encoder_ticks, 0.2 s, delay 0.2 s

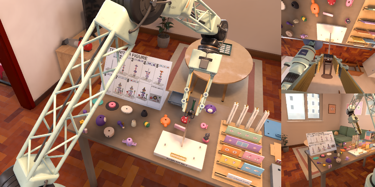R joints 27 36 86 -16 92 -23, 576 -385 298, -60 0 -80, 0 -100 0, 42. Torso joints 13. Camera -125 -415 956, 70 27 -66, 38 -92 3
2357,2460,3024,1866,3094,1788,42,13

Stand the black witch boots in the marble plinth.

2357,2490,3062,1867,3024,1806,36,13
